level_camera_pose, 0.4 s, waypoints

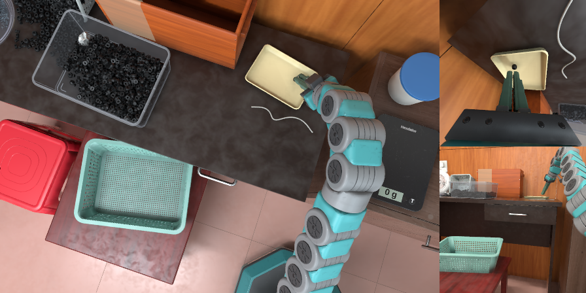R 205 960 298, -22 83 52, -80 15 -58, 2. Camera 1782, -1 99 12, 100 1 0
R551740325478583552420515442002

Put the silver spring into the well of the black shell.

R551742325475585546412500452006
